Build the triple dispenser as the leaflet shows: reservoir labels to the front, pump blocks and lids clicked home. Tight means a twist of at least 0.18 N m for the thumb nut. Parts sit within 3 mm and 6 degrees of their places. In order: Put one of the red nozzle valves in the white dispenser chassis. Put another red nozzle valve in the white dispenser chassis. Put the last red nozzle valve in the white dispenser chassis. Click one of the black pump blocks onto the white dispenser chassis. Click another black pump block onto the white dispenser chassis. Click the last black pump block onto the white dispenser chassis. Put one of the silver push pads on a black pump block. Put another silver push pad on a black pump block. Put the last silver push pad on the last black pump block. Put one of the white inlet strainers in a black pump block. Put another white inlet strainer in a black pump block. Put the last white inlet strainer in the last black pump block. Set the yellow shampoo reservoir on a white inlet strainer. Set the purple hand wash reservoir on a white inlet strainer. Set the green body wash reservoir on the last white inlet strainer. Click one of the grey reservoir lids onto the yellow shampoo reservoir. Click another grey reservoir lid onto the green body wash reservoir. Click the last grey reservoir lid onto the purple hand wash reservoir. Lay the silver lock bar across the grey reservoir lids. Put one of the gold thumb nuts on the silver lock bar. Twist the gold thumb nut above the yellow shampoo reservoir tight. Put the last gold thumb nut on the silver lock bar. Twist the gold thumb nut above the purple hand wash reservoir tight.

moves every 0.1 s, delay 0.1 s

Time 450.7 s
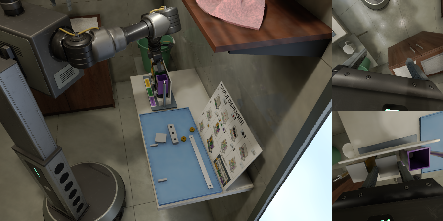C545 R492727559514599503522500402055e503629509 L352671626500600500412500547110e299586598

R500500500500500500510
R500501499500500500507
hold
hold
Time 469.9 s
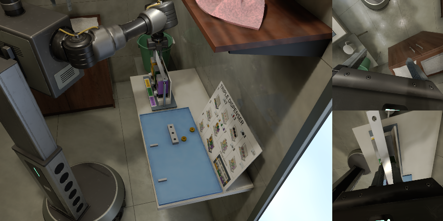C545 R490720569500600500597500522021e499626513 L352671626500600500412500547110e299586598

R499503500
R499505500
R500505500
R500505499
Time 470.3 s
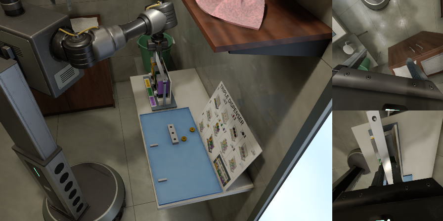C545 R490722569500600499597500522021e499627514 L352671626500600500412500547110e299586598

R500505500
R500505500
R500505500
R500506499
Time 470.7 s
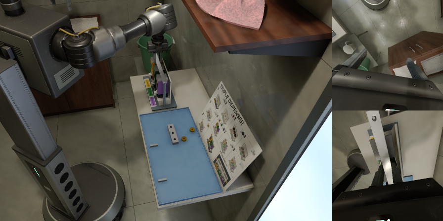C545 R490724569500600500597500522021e498628514 L352671626500600500412500547110e299586598

R500506499
R500504500
R500501500
hold
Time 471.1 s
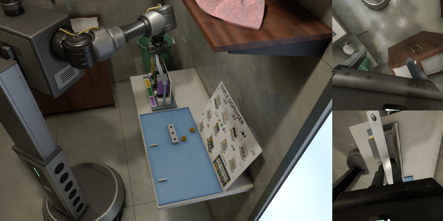C545 R490726568500600499597500522021e498630514 L352671625500600500412500547110e299586598

hold
R500500500
hold
hold
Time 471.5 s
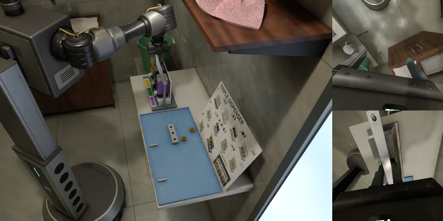C545 R490726568500600499597500522021e498630514 L352671626500600500412500547110e299586598

hold
hold
hold
hold
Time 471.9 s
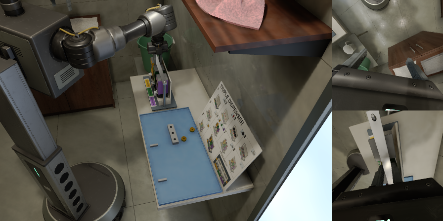C545 R490726568500600499597500522021e498630514 L352671626500600500412500547110e299586598

hold
R500500500500500500510
R500500500500500500507
R500501500
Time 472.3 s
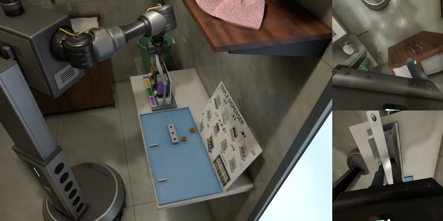C545 R490726568500600499597500522021e498630514 L352671626500600500412500547110e299586598

hold
hold
R500495500
R500488500
